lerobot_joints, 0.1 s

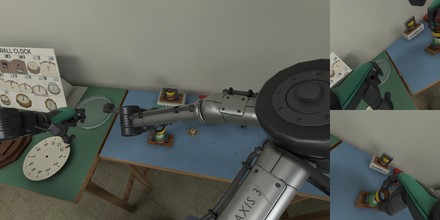R joints -39 132 37 129 61 -72 116, 468 -229 95, 1 -2 -100, 83 -55 2, 37, tips 15 18 125, 24 70 125, 6 71 125, -10 42 56, -22 42 51. L joints 99 46 -91 124 56 -73 67, 470 50 130, -1 0 -100, -96 29 1, 31, tips 16 -15 108, 16 -79 108, 6 -44 75, -10 -40 66, -21 -39 60. Torso joints 215. Base. Camera 136 -278 617, 61 3 -79, -8 -99 -10
{"right_j1.pos": -38.7, "right_j2.pos": 131.8, "right_j3.pos": 36.6, "right_j4.pos": 129.5, "right_j5.pos": 60.7, "right_j6.pos": -71.6, "right_j7.pos": 116.2, "right_grip.pos": 38, "right_thumb_x.pos": 14.8, "right_thumb_y.pos": 18.3, "right_thumb_z.pos": 124.5, "right_index_x.pos": 23.9, "right_index_y.pos": 69.5, "right_index_z.pos": 125.2, "right_middle_x.pos": 6.1, "right_middle_y.pos": 70.6, "right_middle_z.pos": 125.1, "right_ring_x.pos": -10.5, "right_ring_y.pos": 42.3, "right_ring_z.pos": 56.2, "right_little_x.pos": -21.9, "right_little_y.pos": 42.0, "right_little_z.pos": 50.8, "left_j1.pos": 99.1, "left_j2.pos": 45.7, "left_j3.pos": -90.7, "left_j4.pos": 124.1, "left_j5.pos": 56.3, "left_j6.pos": -73.1, "left_j7.pos": 66.9, "left_grip.pos": 33, "left_thumb_x.pos": 15.8, "left_thumb_y.pos": -14.9, "left_thumb_z.pos": 107.5, "left_index_x.pos": 15.9, "left_index_y.pos": -78.7, "left_index_z.pos": 108.2, "left_middle_x.pos": 6.2, "left_middle_y.pos": -43.9, "left_middle_z.pos": 74.7, "left_ring_x.pos": -10.0, "left_ring_y.pos": -40.3, "left_ring_z.pos": 65.8, "left_little_x.pos": -21.1, "left_little_y.pos": -39.2, "left_little_z.pos": 59.6, "t1.pos": 214.8, "forward.pos": 0.0, "left.pos": 0.0, "turn_left.pos": 0.0}

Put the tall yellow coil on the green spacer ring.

{"right_j1.pos": -39.6, "right_j2.pos": 132.3, "right_j3.pos": 36.7, "right_j4.pos": 129.2, "right_j5.pos": 59.8, "right_j6.pos": -70.8, "right_j7.pos": 116.8, "right_grip.pos": 23, "right_thumb_x.pos": 15.7, "right_thumb_y.pos": 29.8, "right_thumb_z.pos": 123.0, "right_index_x.pos": 23.1, "right_index_y.pos": 63.5, "right_index_z.pos": 124.0, "right_middle_x.pos": 6.0, "right_middle_y.pos": 65.5, "right_middle_z.pos": 123.7, "right_ring_x.pos": -10.7, "right_ring_y.pos": 42.5, "right_ring_z.pos": 56.1, "right_little_x.pos": -21.5, "right_little_y.pos": 42.0, "right_little_z.pos": 50.6, "left_j1.pos": 99.1, "left_j2.pos": 45.8, "left_j3.pos": -90.6, "left_j4.pos": 124.2, "left_j5.pos": 56.4, "left_j6.pos": -73.0, "left_j7.pos": 66.9, "left_grip.pos": 33, "left_thumb_x.pos": 15.3, "left_thumb_y.pos": -14.8, "left_thumb_z.pos": 107.6, "left_index_x.pos": 15.3, "left_index_y.pos": -78.6, "left_index_z.pos": 108.9, "left_middle_x.pos": 6.1, "left_middle_y.pos": -43.8, "left_middle_z.pos": 74.6, "left_ring_x.pos": -10.0, "left_ring_y.pos": -40.3, "left_ring_z.pos": 66.0, "left_little_x.pos": -20.8, "left_little_y.pos": -39.2, "left_little_z.pos": 59.5, "t1.pos": 214.8, "forward.pos": 0.0, "left.pos": 0.0, "turn_left.pos": 0.0}
